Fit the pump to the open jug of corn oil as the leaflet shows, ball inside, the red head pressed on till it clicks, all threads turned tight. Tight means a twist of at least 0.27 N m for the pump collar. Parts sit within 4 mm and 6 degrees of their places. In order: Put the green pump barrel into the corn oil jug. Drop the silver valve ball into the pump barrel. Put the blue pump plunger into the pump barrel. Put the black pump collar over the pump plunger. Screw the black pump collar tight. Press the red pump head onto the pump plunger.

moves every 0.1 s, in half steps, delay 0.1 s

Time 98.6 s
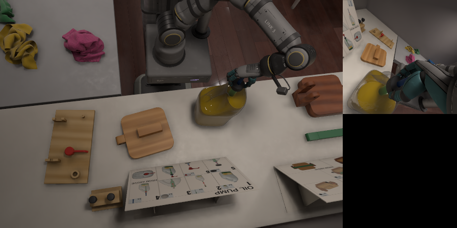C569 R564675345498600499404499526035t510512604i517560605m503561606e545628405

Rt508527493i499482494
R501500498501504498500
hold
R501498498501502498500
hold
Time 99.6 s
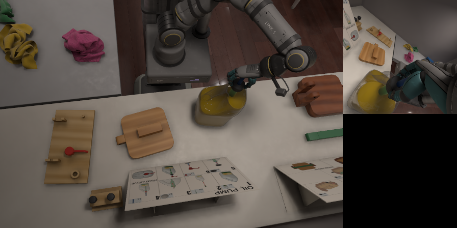C569 R564675345499600499405499530035t511512604i517560605m503561606e546629404

Rt499500500i500499500m500500501
Rt499499500i500501500m500501500
Rt500499500i499501500m500502500
Rt501498500i500502500m500502499
R500500500t501498500i500502500m500502500
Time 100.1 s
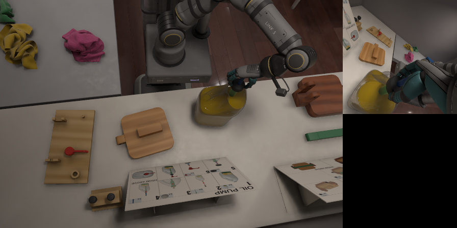C569 R565675345499600499405499530040t510510604i517562606m503563606e546629404

Rt501494500i500509500m500510499
Rt501496500i500511499
Rt501498500m500507499
Rt501500500i500503500m500502500
R498498499500488500500
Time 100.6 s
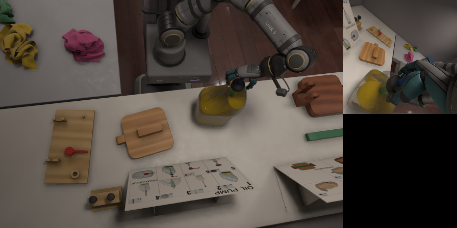C569 R565675345499600499405499530055t512506604i518573605m503573605e546629404

R498498499500466500500e477484513
R496498498500434500500i500499500
R496498498500400500500
R496500498501376498500e383442522
R497500496500362500500
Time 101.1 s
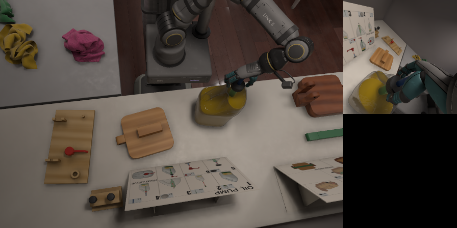C569 R565674345499600499400499494054t512506604i518572605m503573606e541626407

R497500496501356498500t500501500
R500502496500354500500e299476410
R502504496502354501500
R505502496500354500500
R504496497499364497500
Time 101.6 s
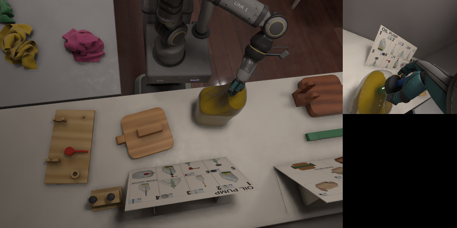C569 R565675344499600500451500413053t512506604i518572605m503573606e506617398

R501496498499380497500
R499498497499410497500
R498498499500442500500
R498500499500470500500
hold
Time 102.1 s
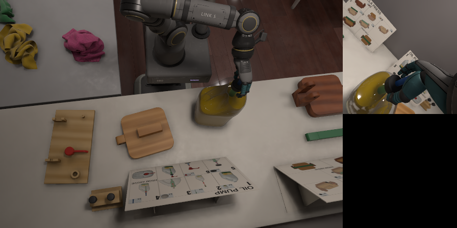C569 R565674344500600500518500402053t512506604i518572605m503573606e480628383

hold
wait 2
R500498500t500505500i500495500m500495499
R502498501
Rt500505500i500495500m500495500
Rt501500500i500495500m500495500
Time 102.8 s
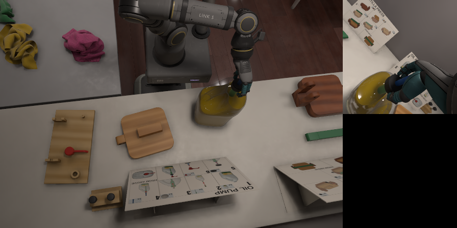C569 R565674345500600500521500402047t512509604i518569605m503569605e479629382

R500500500500512500500t501499500i500495500m500495500
R498500499500522500500i500495500m500495500
R498500499500532500500i500495500m500495500
R498500499500536500500i500499500m500495500
R498500499500538500500i500501500m500495500
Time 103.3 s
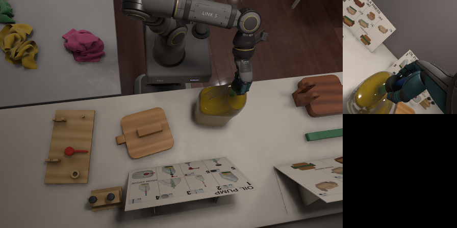C569 R565675345500600500515500401041t513509604i518564605m503563605e482627384

R497500501500538500500t500506500i500496499m500499499
R499500502500538500500t501515498i500490498m500497498
R499500502500538500500t501514499
R500500500500538500500t502515498i499490498m501495499e545478530
R498498499500538500500t504516498i499488498m501493499
